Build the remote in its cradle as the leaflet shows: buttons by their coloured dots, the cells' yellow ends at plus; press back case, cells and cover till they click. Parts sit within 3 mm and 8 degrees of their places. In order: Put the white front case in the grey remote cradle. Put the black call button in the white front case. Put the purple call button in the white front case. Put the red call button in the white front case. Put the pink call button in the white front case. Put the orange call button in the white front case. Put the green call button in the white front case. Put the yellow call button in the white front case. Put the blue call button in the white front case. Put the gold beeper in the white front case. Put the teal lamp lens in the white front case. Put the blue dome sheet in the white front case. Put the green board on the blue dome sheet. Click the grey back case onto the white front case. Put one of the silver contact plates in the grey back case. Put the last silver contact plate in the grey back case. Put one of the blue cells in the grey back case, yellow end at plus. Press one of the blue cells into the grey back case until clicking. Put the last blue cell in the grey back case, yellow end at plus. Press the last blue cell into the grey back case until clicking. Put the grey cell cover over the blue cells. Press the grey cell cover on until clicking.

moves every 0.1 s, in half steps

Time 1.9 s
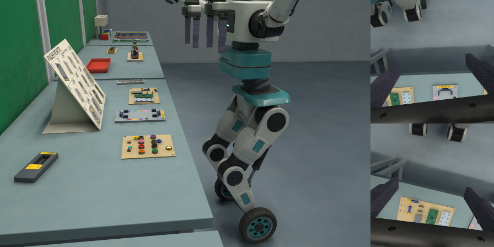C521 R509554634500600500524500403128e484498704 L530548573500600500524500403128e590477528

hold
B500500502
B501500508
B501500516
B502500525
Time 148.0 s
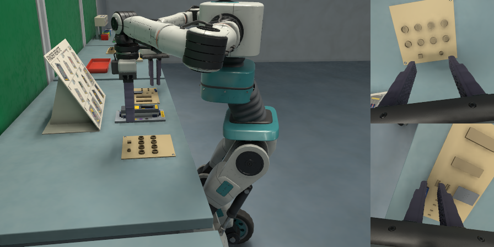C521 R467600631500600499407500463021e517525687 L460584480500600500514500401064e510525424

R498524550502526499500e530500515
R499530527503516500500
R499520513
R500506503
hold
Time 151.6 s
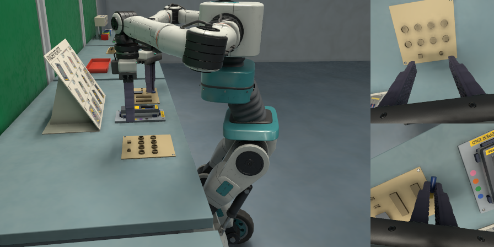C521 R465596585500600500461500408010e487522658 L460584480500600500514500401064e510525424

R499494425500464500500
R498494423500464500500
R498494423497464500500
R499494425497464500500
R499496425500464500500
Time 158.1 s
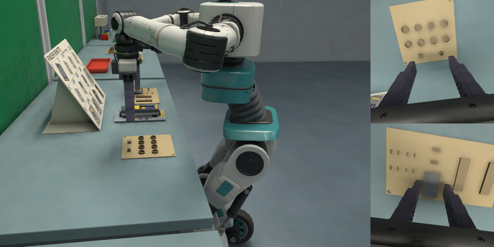C521 R446604626500600500514500401044e501527676 L460584480500600500514500401064e510525424

R500506503
hold
R500500500
R499502498
R499508498
R499514498500502500500
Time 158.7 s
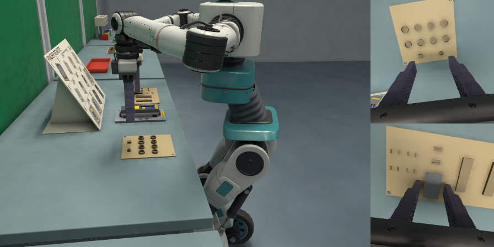C521 R445606626500600500514500401044e501528676 L460584480500600500514500401064e510525424

R497516500
R498514501
R500508500
R500504500
hold
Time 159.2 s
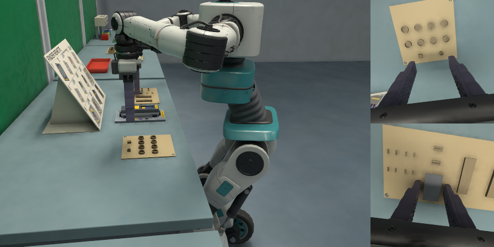C521 R445609626500600500513500401044e501529675 L460584480500600500514500401064e510525424

hold
R500500500500500500486
hold
hold
hold
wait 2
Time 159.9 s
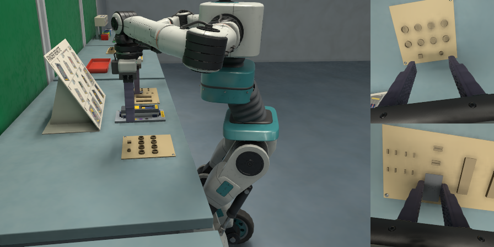C521 R445609626500600500513500401032e501529675 L460584480500600500514500401064e510525424

R500480500
R501462494
R509456467
R518460439e478478479
R520472417e467480467
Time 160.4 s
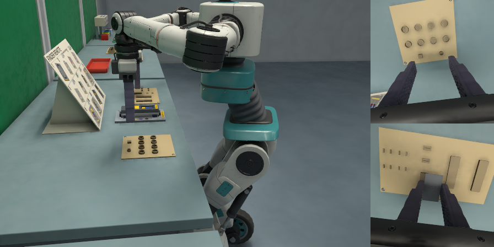C521 R447600619500600500513500401032e499525674 L460584480500600500514500401064e510525424

R524486408
R526494401
R526492401
R525492402
R525492402
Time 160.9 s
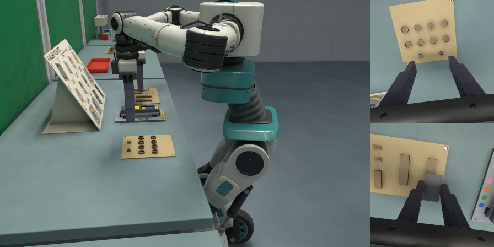C521 R454597592500600501513501401032e487523659 L460584480500600500514500401064e510525424

R525492402
R525490402
R525490402
R526492404498498501500
R525494407
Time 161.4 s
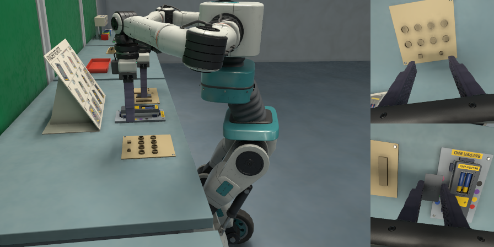C521 R461595565500600501513501401032e478523638 L460584480500600500514500401064e510525424

R521498415
R515510438e491500445
R510520466
R504514488
R500506497
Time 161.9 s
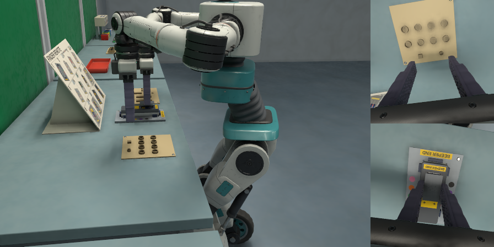C521 R465597551500600500513500401032e475523625 L460584480500600500514500401064e510525424

hold
hold
R500506500
R501514502
R501516502
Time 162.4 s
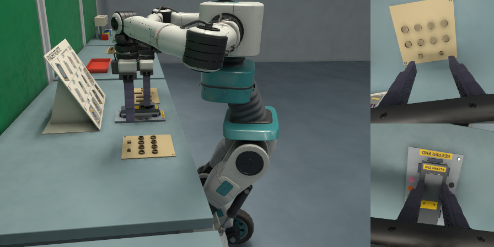C521 R465599551500600500513500401032e475524625 L460584480500600500514500401064e510525424

R500514500
R500510500
R500504500500500500504
hold
hold
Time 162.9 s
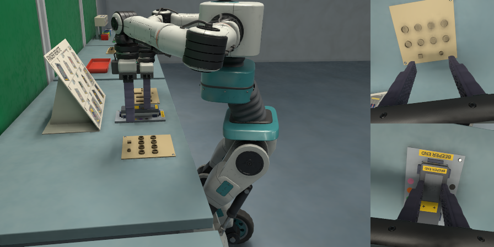C521 R465601551500600500513500401032e475525625 L460584480500600500514500401064e510525424

hold
hold
hold
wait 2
R500496500
R500492500500500500464
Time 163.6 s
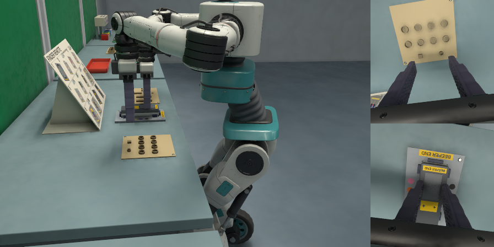C521 R465600551500600500513500401036e475525625 L460584480500600500514500401064e510525424

hold
hold
hold
hold
hold
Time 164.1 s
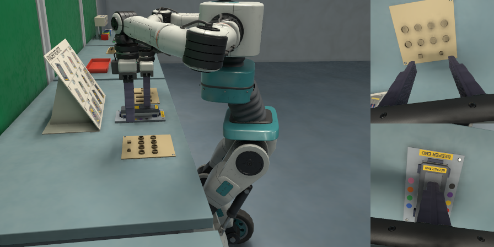C521 R465600551500600500513500401000e475525625 L460584480500600500514500401064e510525424

hold
R500506500
R500512500
R500514500
R500518500
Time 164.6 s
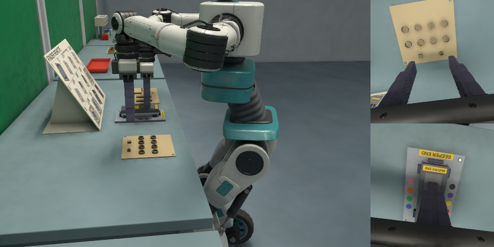C521 R465601551499600500513500401000e475525625 L461584480500600500514500401064e510525424

R500526500
R501530502
hold
L497502500
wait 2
R501516502
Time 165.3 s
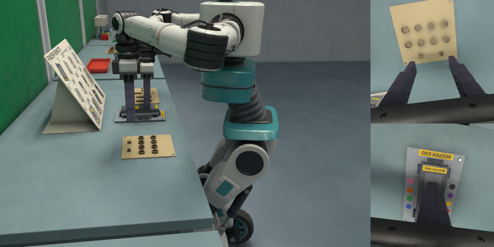C521 R465601551499600500513500401000e475525625 L461584480500600500514500401064e510525424

R501500502
R500480503
R500462507
R500452532
R501450560500500500540
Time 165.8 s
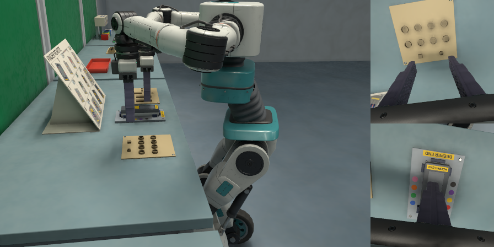C521 R465594554499600500513500401000e476522629 L460584480500600500514500401064e510525424

R498454582502500499540
R500462590500500497540
R499466593500500500540
R499466593500500500540
R500468590502500499540
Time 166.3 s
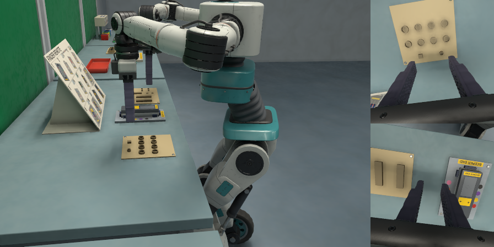C521 R465583579499600499513499401042e484517652 L460584480500600500514500401064e510525424

R499470583502500499538
R500476563
R500484542
R499492520
hold
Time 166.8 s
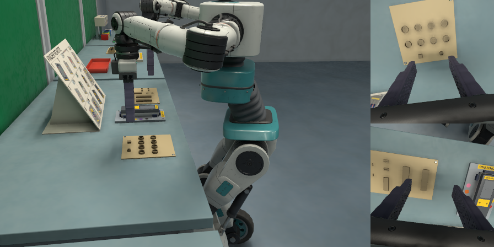C521 R465577594500600499513499401080e491515664 L460584480500600500514500401064e510525424

hold
R500502500
hold
hold
hold
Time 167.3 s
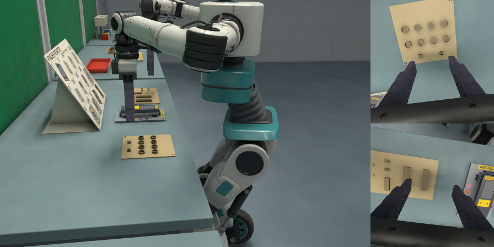C521 R465577594500600500513500401080e491515664 L460584480500600500514500401064e510525424

hold
hold
hold
hold
hold
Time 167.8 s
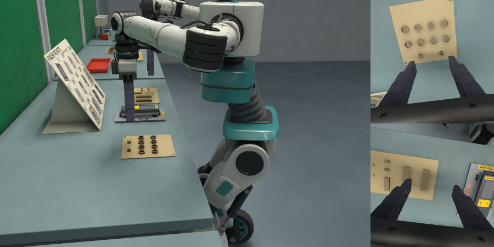C521 R465577594500600500513500401080e491515664 L460584480500600500514500401064e510525424

done
